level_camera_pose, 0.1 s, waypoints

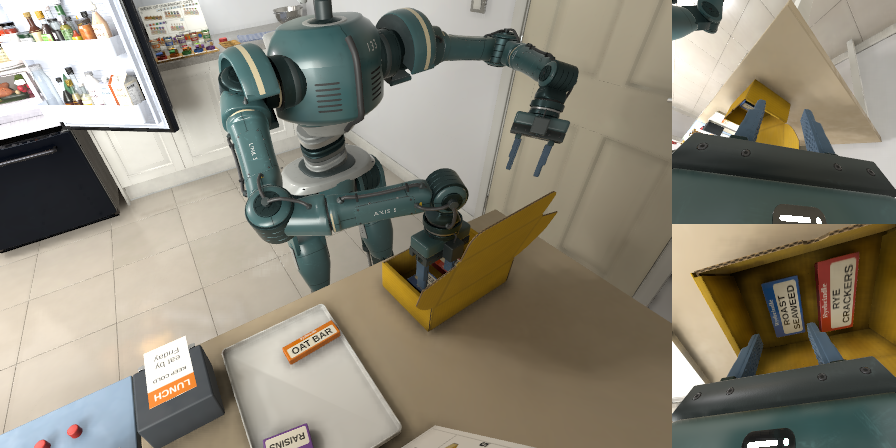R 159 577 523, 1 100 0, 85 -1 53, 63. L 404 484 757, -32 85 -41, 87 9 -49, 51. Base. Camera 1513, -5 63 77, 100 8 0
R540644381501600500585499553063 L601621439468585459587509451051 B500500500

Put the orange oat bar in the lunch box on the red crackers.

R530634377501600500577499564050
